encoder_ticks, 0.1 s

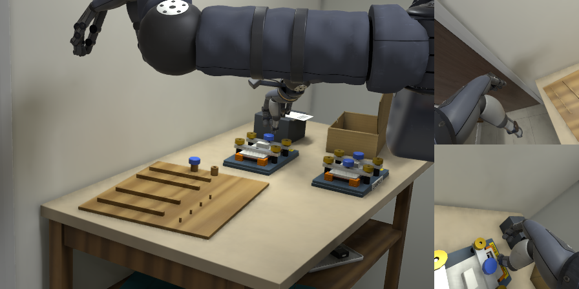R joints 33 79 -60 80 26 -50 95, 475 -689 72, 10 -18 -98, 47 -86 21, 36, tips 15 22 124, 24 74 126, 7 74 126, -10 41 66, -21 39 59. L joints 86 12 -67 86 49 -97 62, 611 -4 357, 0 0 -100, -100 0 0, 96, tips 15 12 123, 21 -106 124, 4 -106 125, -13 -107 122, -28 -104 102. Torso joints 751. Base. Camera 72 1142 578, 28 -92 -29, -95 -30 6
2418,2947,1364,2953,2349,1475,3133,36,15,22,124,24,74,126,7,74,126,-10,41,66,-21,39,59,3029,2190,1289,3024,2609,944,2757,96,15,12,123,21,-106,124,4,-106,125,-13,-107,122,-28,-104,102,751,0,0,2048

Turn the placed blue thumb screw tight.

2398,2965,1362,3022,2327,1438,3184,38,15,21,124,24,74,126,7,74,125,-10,41,66,-21,39,59,3029,2190,1289,3021,2608,946,2755,96,15,12,123,21,-106,124,4,-106,125,-13,-107,122,-28,-104,102,751,0,0,2048
